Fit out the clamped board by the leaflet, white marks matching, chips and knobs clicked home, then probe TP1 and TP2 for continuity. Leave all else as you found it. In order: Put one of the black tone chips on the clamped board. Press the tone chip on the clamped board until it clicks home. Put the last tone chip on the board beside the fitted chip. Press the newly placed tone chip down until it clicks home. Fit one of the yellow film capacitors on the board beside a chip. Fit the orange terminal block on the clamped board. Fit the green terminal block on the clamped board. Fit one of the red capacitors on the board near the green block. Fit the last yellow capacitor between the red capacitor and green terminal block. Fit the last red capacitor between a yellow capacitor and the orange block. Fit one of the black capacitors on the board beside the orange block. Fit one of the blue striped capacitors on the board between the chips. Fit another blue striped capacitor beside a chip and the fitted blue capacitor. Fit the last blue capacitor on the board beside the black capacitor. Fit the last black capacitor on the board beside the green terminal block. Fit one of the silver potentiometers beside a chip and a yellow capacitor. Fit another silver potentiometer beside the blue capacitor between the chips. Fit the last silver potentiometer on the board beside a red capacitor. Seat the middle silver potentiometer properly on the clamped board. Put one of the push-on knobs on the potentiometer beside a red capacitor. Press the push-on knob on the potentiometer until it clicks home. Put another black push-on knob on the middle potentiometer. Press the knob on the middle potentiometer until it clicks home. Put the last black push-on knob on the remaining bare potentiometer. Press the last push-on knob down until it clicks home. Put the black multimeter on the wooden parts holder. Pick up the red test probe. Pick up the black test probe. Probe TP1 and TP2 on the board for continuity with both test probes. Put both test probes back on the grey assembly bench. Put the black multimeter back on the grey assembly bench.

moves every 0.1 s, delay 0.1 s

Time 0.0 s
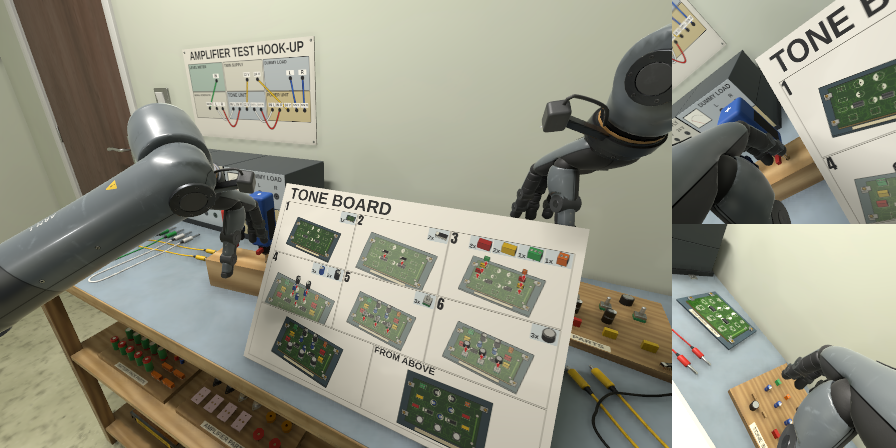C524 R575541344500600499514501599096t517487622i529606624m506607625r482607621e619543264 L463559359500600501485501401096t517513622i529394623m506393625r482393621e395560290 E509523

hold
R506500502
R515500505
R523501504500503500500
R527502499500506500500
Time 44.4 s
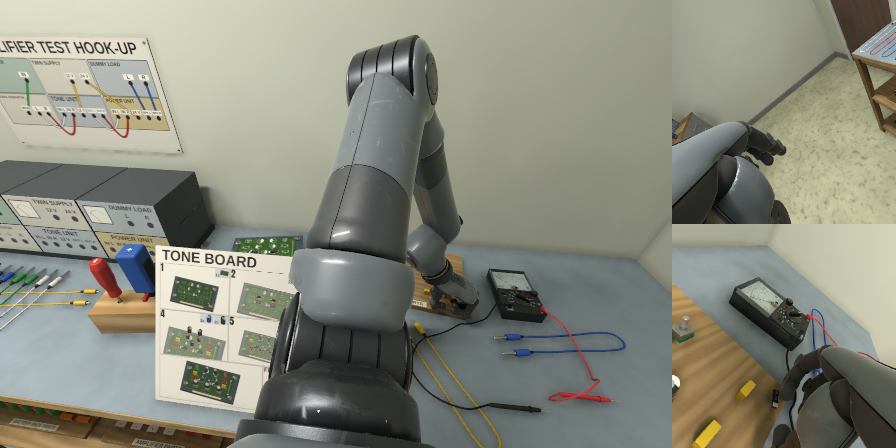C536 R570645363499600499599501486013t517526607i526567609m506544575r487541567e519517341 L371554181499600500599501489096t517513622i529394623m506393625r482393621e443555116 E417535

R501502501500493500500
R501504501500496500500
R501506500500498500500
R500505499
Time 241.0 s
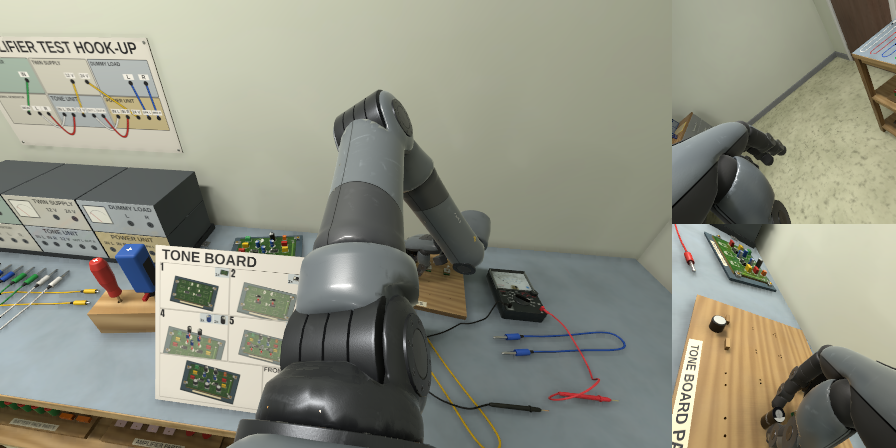C536 R552641394495600503438495578004t517532624i525561625m506544575r487540567e515533350 L371554181499600500599501489096t517513622i529394623m506393625r482393621e443554116 E417535

Rt501504498i500496498r500500499
R500496500t501508497i499492496m500500497r500500497
R500491500t501510497i499491496
R500482500i499491497m500500497r500500497
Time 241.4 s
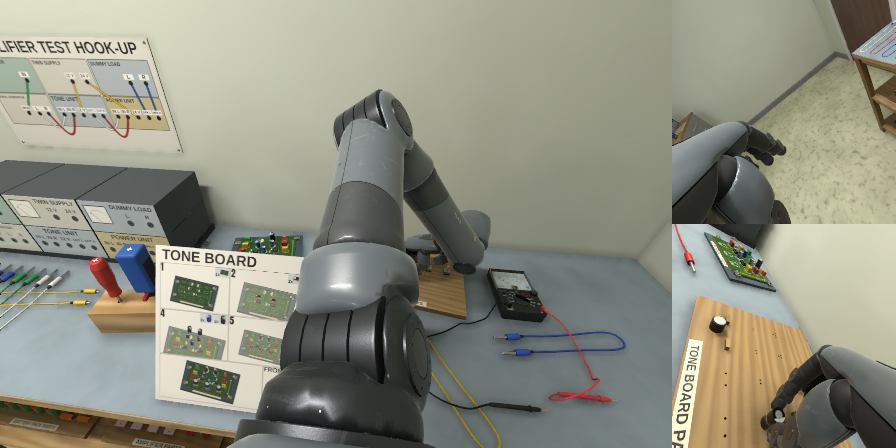C536 R552640394495600502438495578002t516533623i525559625m506544574r487540566e515533350 L371554181499600500599501489096t517513622i529394623m506393625r482393621e443554116 E417535

R498476501500499500500t502510497m500500497r500500497
R488479504500493500500t503509497i499491497m500500497r500500497
R476486508500487501500m500500497r500500497
R468494513500483501500t503509498i499490497m500500497r500500497
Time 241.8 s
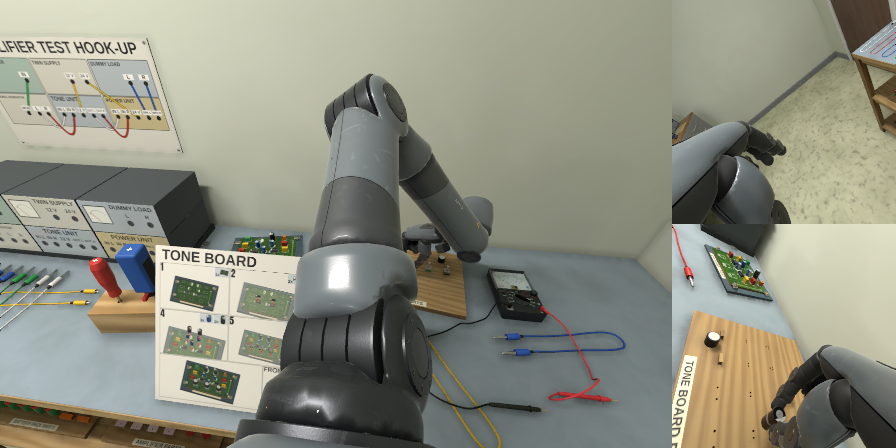C536 R550632395495600503434495575001t515534623i525559625m506544570r487540562e512528349 L371554181499600500599501489096t517513622i529394623m506393625r482393621e443554116 E417535

R463498515500481500500m500500497
R460500515500481500500m500500497r500501497
R459499515499481500500
R456499516500481500500t503510497i499490496m500501497
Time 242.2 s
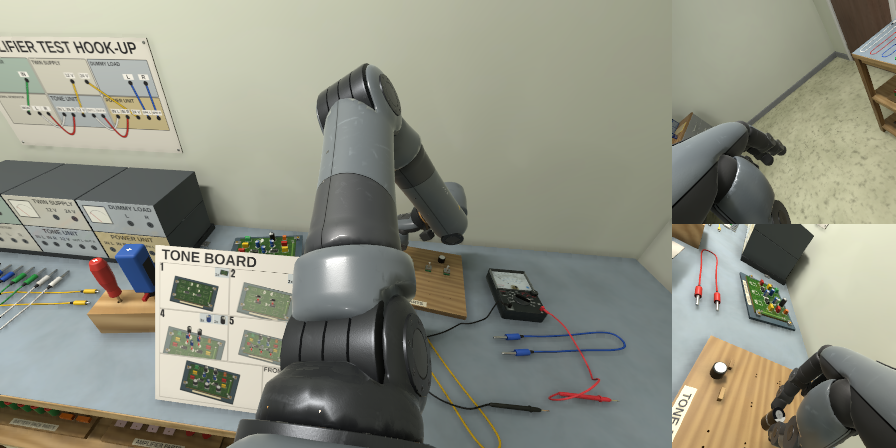C536 R535630400495600501417495555001t516534623i525559625m506544566r487540559e510525347 L371554181499600500599501489096t517513622i529394623m506393625r482393621e443554116 E417535

R453499517500482501500r500501499
R450500518500484501500
R449500519500485500500
R449500519500489500500
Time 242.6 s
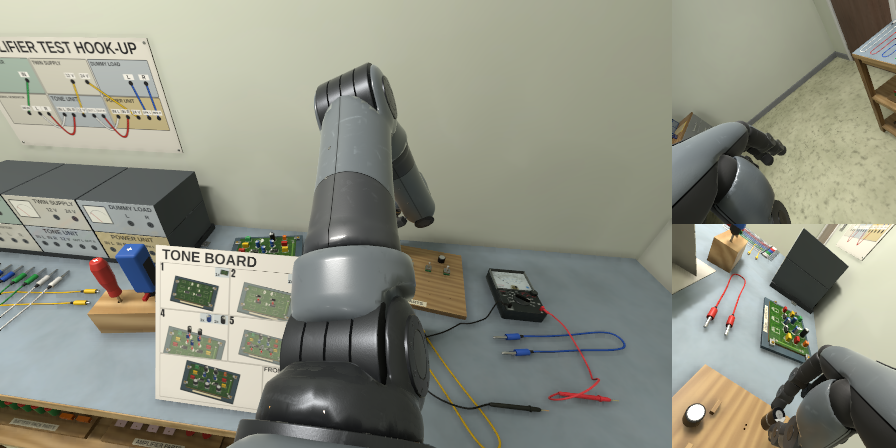C536 R514630408494600499405495530002t516534623i525559625m506545564r487542557e509525348 L371554181499600500599501489096t517513622i529394623m506393625r482393621e443554116 E417535

R449499519500492500500
R448499519
R448499519
R448499519500503501500
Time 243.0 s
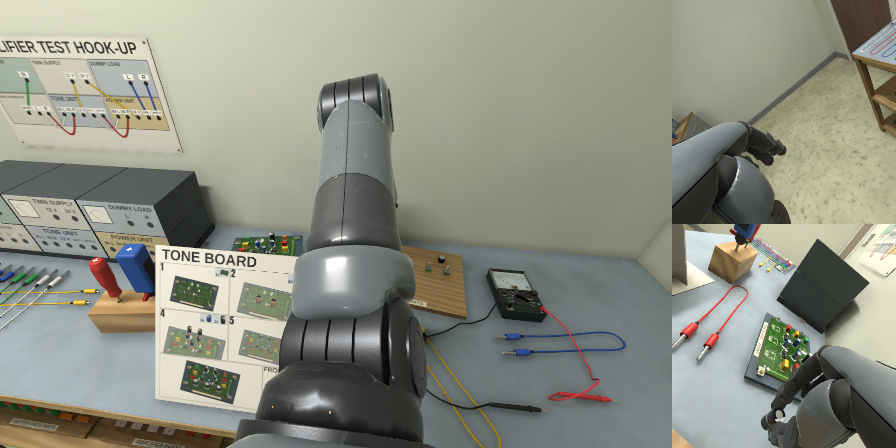C536 R492630415495600498402495518002t516534623i525559625m506545563r487542557e509527349 L371554181499600500599501489096t517513622i529394623m506393625r482393621e443554116 E417535

R448499519501506501500
R449499519501509501500
R448499519501511501500
R447500518501514500500
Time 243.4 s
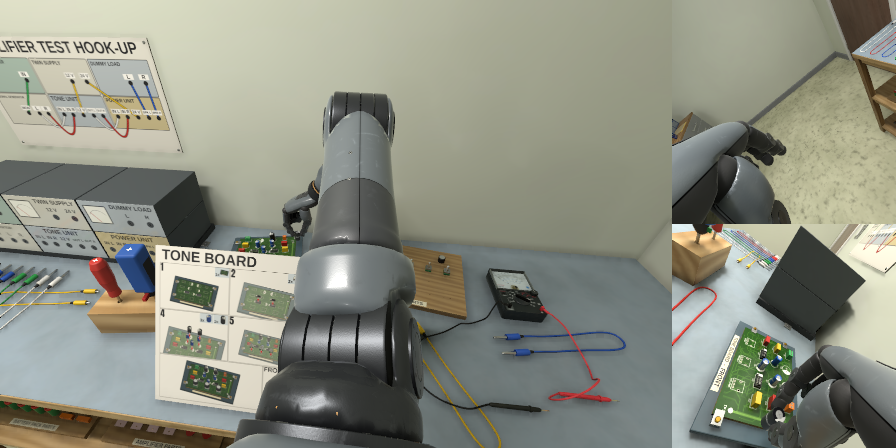C536 R469630423494600498403495525002t516534623i525559625m506545563r487542557e510532351 L371554181499600500599501489096t517513622i529394623m506393625r482393621e443554116 E417535

R448500518501516500500
R452502518501516501500
R458506515501514502500
R474515509501509501500
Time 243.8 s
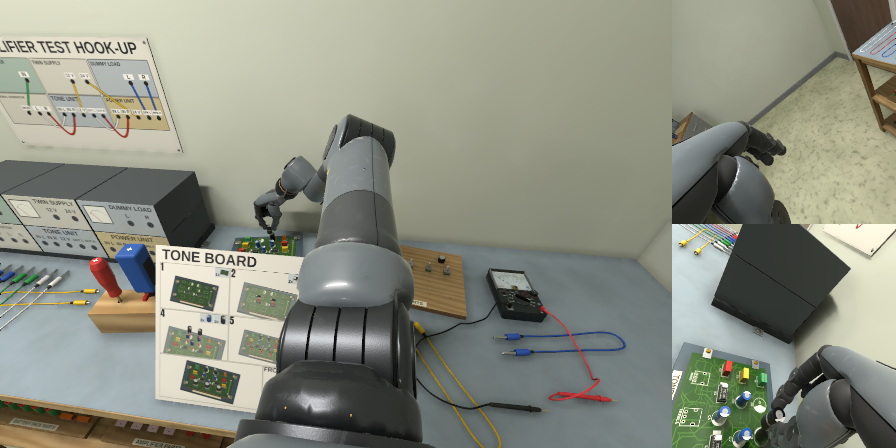C536 R448630431495600499411496546002t516534623i525559625m506545563r487542557e511543354 L371554181499600500599501489096t517513622i529394623m506393625r482393621e443554116 E417535

R489520503
R498515500
hold
Rt504510497r500501500
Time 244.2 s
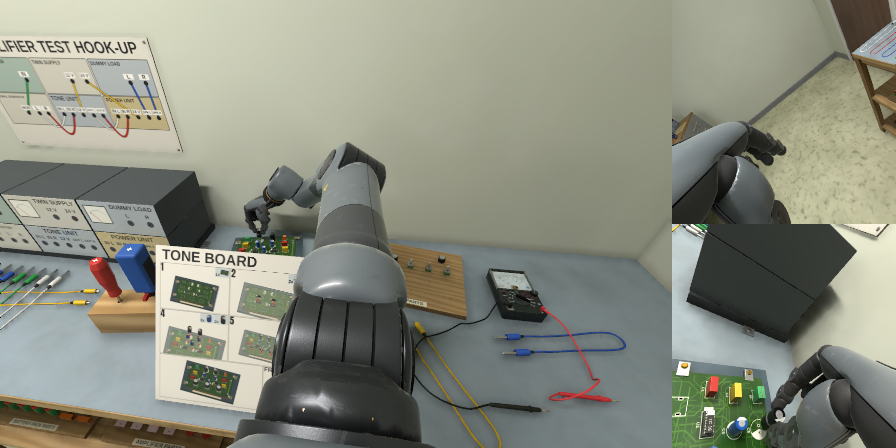C536 R441636433494600500415495553002t516534623i525559625m506545563r487542557e508553355 L371554181499600500599501489096t517513622i529394623m506393625r482393621e443554116 E417535

hold
hold
R500501499499503500500
R501502499499507499500
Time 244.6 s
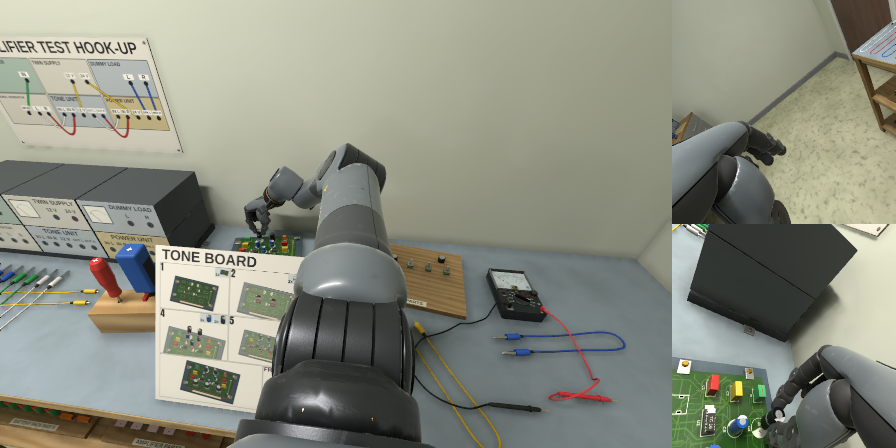C536 R441636433494600500415495552002t516533623i525559625m506545563r486543557e508553355 L371554181499600500599501489096t517513622i529394623m506393625r482393621e443554116 E417535

R501502499500508499500
R500501499500507499500
R500503499499504499500
R500504500
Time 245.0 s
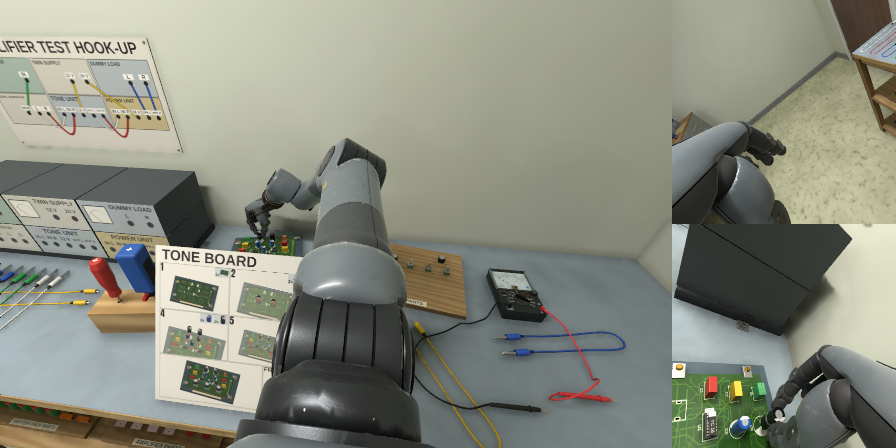C536 R441637433495600500421496561002t517533623i525559625m506545563r486543557e508551355 L371554181499600500599501489096t517513622i529394623m506393625r482393621e443554116 E417535

R500505500
R500504500
R500504500
R500504499
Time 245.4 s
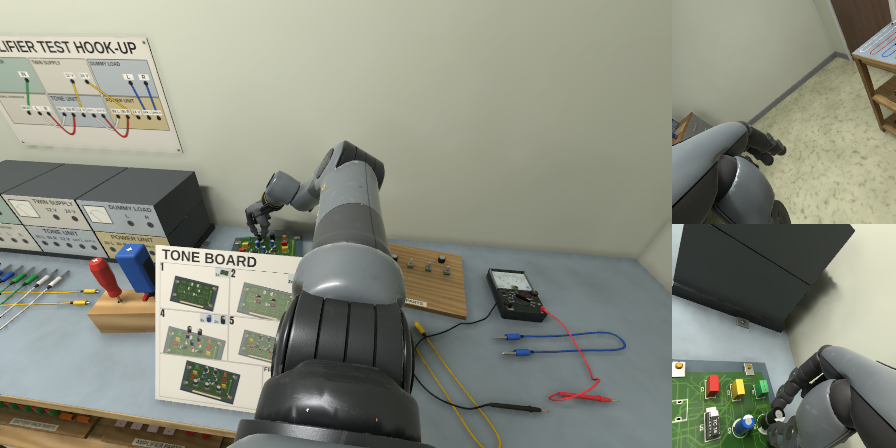C536 R441639433496600499422497562002t517533623i525559625m506545563r486543557e508552355 L371554181499600500599501489096t517513622i529394623m506393625r482393621e443554116 E417535

hold
hold
R500501500t502508498i499493498
Rt501502499i500497499
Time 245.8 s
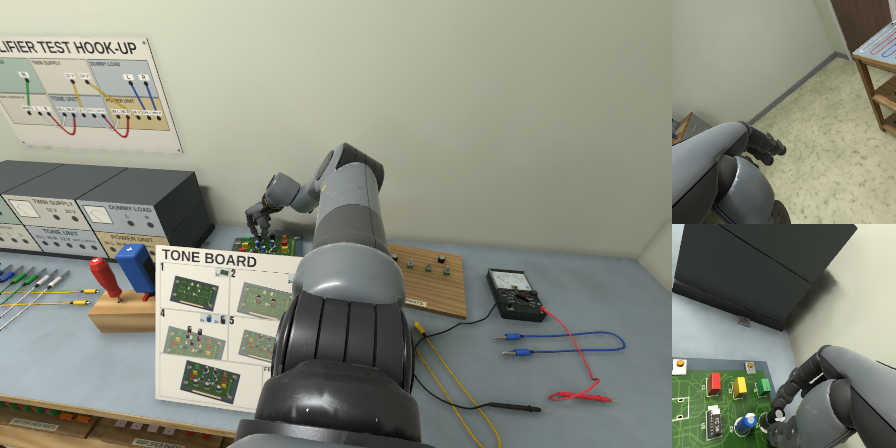C536 R441640433496600499422497562002t517534623i525559625m506545563r486543557e508553355 L371554181499600500599501489096t517513622i529394623m506393625r482393621e443554116 E417535

Rt500499500i500501500
Rt500499500i500501500
Rt500498500i500502500
Rt500498500i500502500
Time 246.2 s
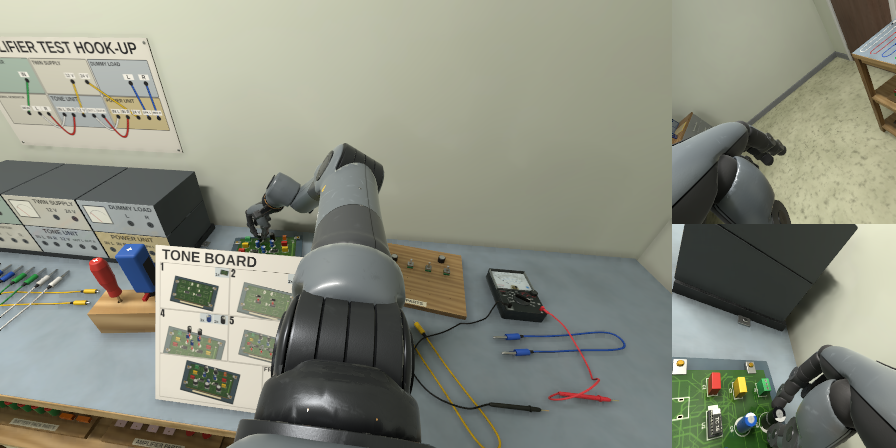C536 R441640433496600499421497562004t516532623i525561625m506545563r486543557e507553355 L371554181499600500599501489096t517513622i529394623m506393625r482393621e443554116 E417535

Rt500497500i500503500
Rm500500501r500500501
Rm500499505r500499505
Rt501499500i500501500m500500506
Rm500500506r500499505
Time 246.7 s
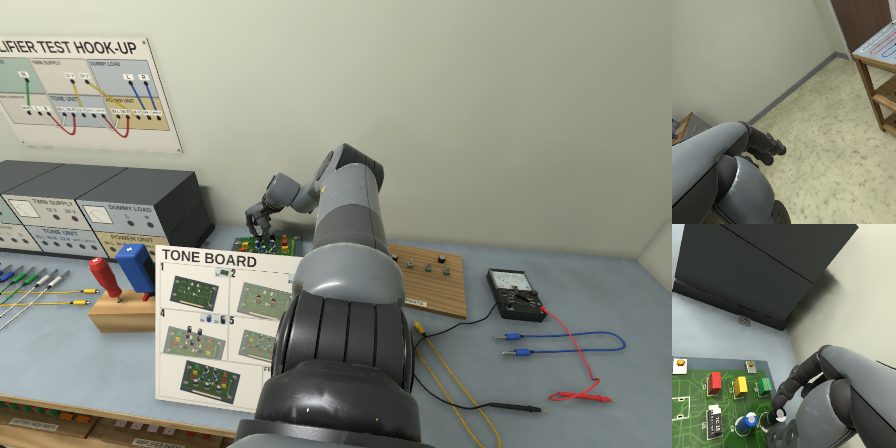C536 R441640433496600499421497562009t516529623i525564625m506544565r487542558e508553355 L371554181499600500599501489096t517513622i529394623m506393625r482393621e443554116 E417535

Rm500500506r500499505
R500499500m500500505
R500494500r500499503
R501489499m500500502r500499502
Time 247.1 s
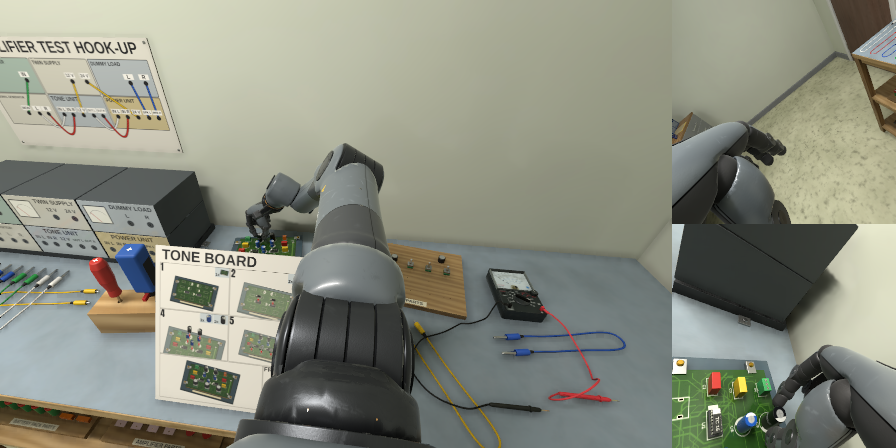C536 R441640433496600499422497562009t517529623i525564625m506544573r487541565e508553355 L371554181499600500599501489096t517513622i529394623m506393625r482393621e443554116 E417535

R507485498500499500500
R516483497500498500500
R528487494500496500500
R538495490500494500500
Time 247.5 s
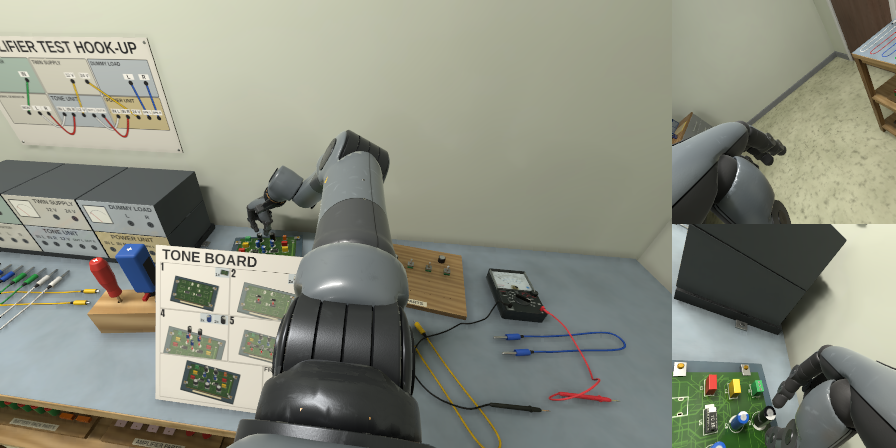C536 R444634432496600499421497561009t517529623i525564625m506544575r487540567e510546354 L371554181499600500599501489096t517513622i529394623m506393625r482393621e443554116 E417535

R545500487499494500500
R549500487499494500500
R550499488500493500500
R551498488501494500500
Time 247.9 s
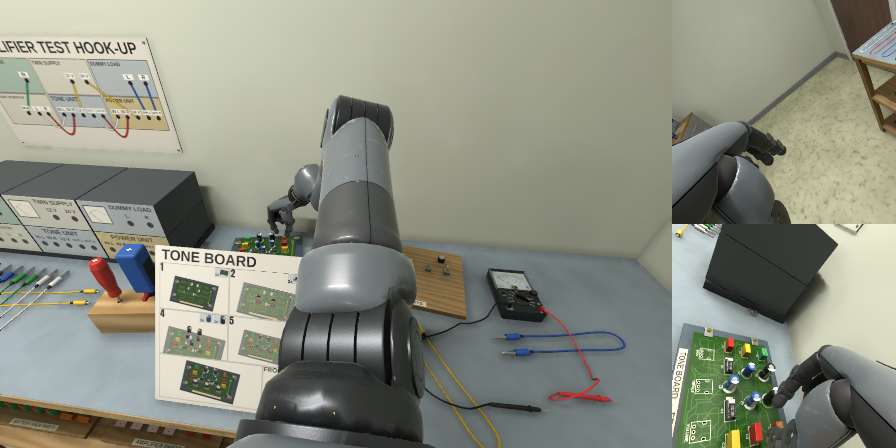C536 R462633427495600499415497553009t517529623i525564625m506544575r487540567e509532351 L371554181499600500599501489096t517513622i529394623m506393625r482393621e443554116 E417535

R552499487500495500500
R551499487499495500500
R551500487500496500500
R551501487500498500500
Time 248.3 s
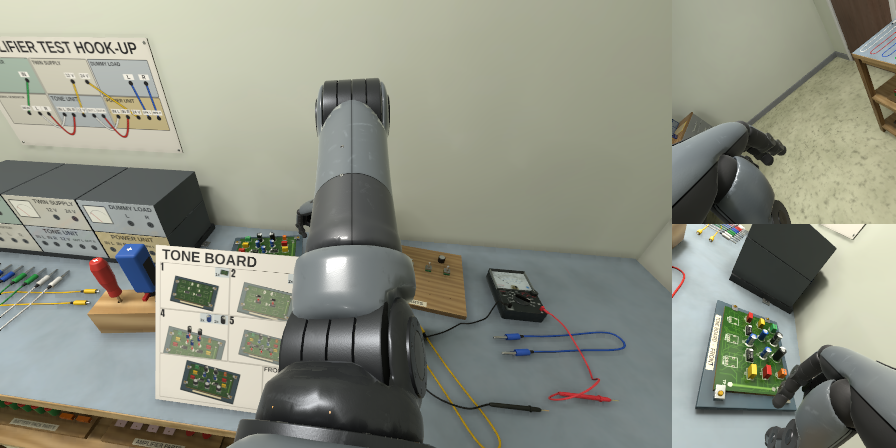C536 R484632422495600500411495546009t517529623i525564625m506544575r487540567e508527349 L371554181499600500599501489096t517513622i529394623m506393625r482393621e443554116 E417535

R551500487
R550500487
R550501487499501500500
R551501487499502500500
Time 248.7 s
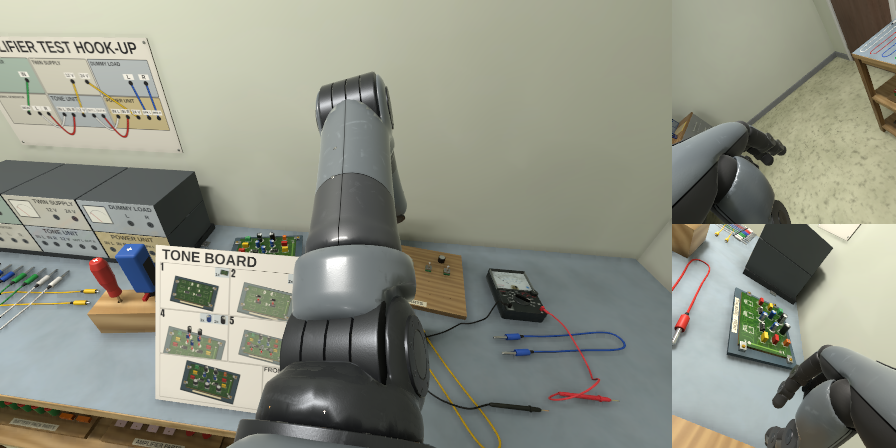C536 R506632417494600500411495544009t517529623i525564625m506544575r487540567e509527348 L371554181499600500599501489096t517513622i529394623m506393625r482393621e443554116 E417535

R551501487500503500500
R550501487500504500500
R550501487500505500500
R551501487500506500500
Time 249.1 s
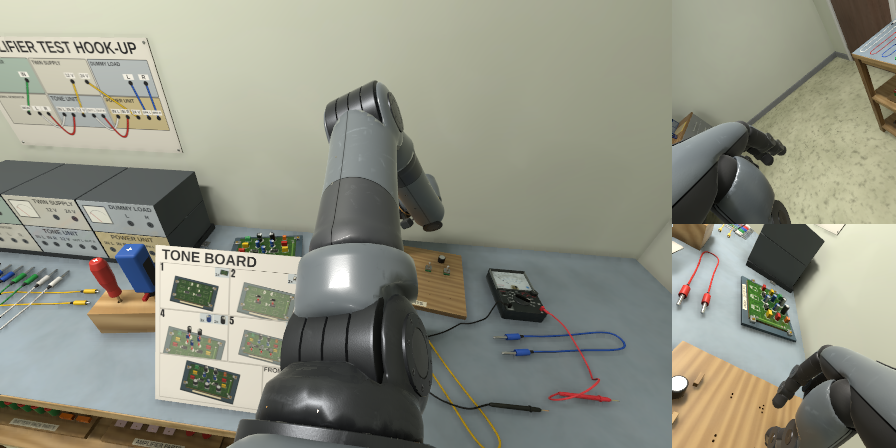C536 R528633412494600501413494548009t517529623i525564625m506544575r487540567e512531350 L371554181499600500599501489096t517513622i529394623m506393625r482393621e443554116 E417535

R549501488500506500500
R546501489500506500500
R536503491500505500500
R524505494500503500500
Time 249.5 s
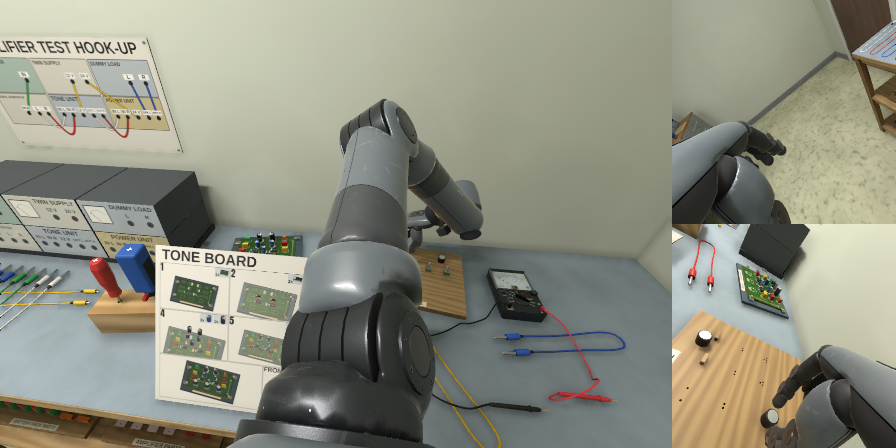C536 R550633407494600502417494556009t517529623i525564625m506544575r487540567e518537351 L371554181499600500599501489096t517513622i529394623m506393625r482393621e443554116 E417535

R513505497500502500500
hold
hold
hold
